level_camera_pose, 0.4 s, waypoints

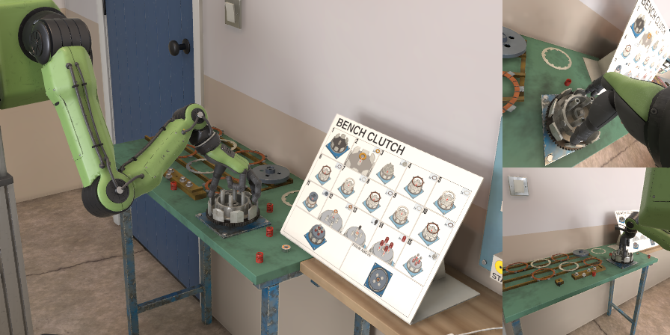R -40 770 1619, -2 100 -1, 99 2 -10, 94, tips 15 -8 124, 23 101 126, 6 101 125, -10 40 66. Base. Camera 844, 0 40 92, 100 -1 0
R490693655498600499599502490094t500500500i500500500m500500500r500500500 B500500500

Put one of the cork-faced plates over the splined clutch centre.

R493688662499600498600501501094i500499501m500499501
